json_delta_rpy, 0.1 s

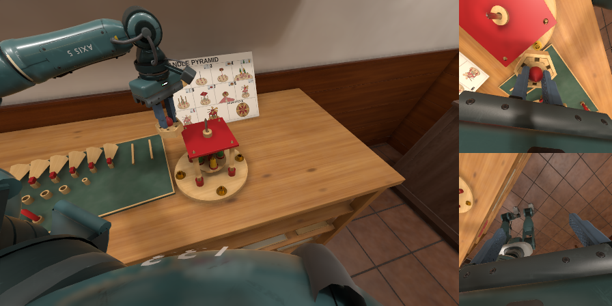R 387 -285 535, 0 0 -100, 0 -100 0, 110. L 415 342 262, -2 0 -100, -99 14 2, 22. Base. Head 23 46. Camera 104 31 557, 64 27 -72, 39 -92 0

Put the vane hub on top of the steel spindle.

{"left": {"position": {"x": 15.5, "y": -17.7, "z": 9.6}, "rotation": {"roll": 0.2, "pitch": -0.1, "yaw": -3.1}, "grip": 0.11}}
